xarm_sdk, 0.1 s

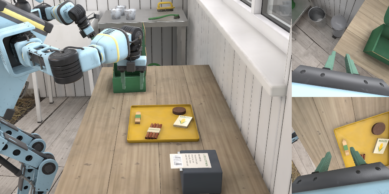R 422 -481 133, 1 3 -100, 83 -56 -1, 60. L 537 155 144, 45 -8 -89, -18 -98 -1, 30. Base. Camera -194 -1694 669, 45 80 -40, 87 -50 -3
right.set_servo_cartesian([422.4, -480.9, 133.3, -179.4, -1.6, 55.9])
right.set_gripper_position(466)
left.set_servo_cartesian([536.9, 154.9, 144.1, -179.5, -27.0, -10.7])
left.set_gripper_position(235)
base.move(0.0, 0.0, 0.0)

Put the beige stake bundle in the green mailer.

right.set_servo_cartesian([420.7, -516.3, 128.2, -179.9, 0.1, 59.0])
left.set_servo_cartesian([536.9, 154.9, 143.6, -179.5, -27.0, -10.7])
base.move(0.2, -0.2, 0.0)
